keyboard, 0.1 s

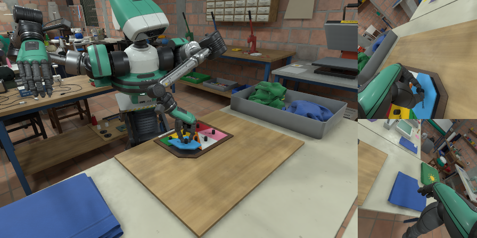R -406 197 650, 0 100 0, 38 0 -92, 96, tips 15 -12 123, 21 106 124, 4 106 125, -13 107 122, -28 104 102. L 14 449 727, 0 100 0, -100 0 -1, 3, tips 15 -34 125, 16 -58 126, 7 -45 63, -10 -43 56, -22 -42 51. Camera 511, -1 44 90, 100 3 0

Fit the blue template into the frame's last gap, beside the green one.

L> f4 i1 x3
